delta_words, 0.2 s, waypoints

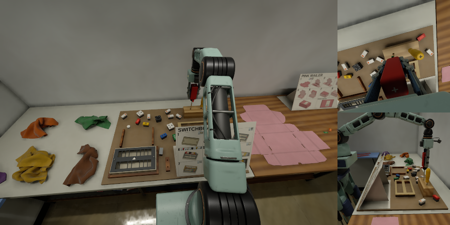R 170 560 703, 2 100 -1, 100 -2 8, 41. Base. Camera 780, 0 73 69, 100 0 0

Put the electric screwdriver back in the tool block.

R down 5 close 9 B500500500
